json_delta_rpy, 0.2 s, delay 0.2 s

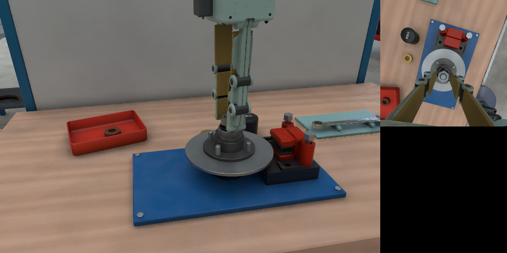R 651 -456 142, 0 0 -100, -99 -14 0, 42. Camera 144 -305 372, 89 -14 -44, -16 -99 -3

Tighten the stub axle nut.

{"arm": {"rotation": {"roll": 0.0, "pitch": 0.0, "yaw": 0.3}, "grip": 0.01}}
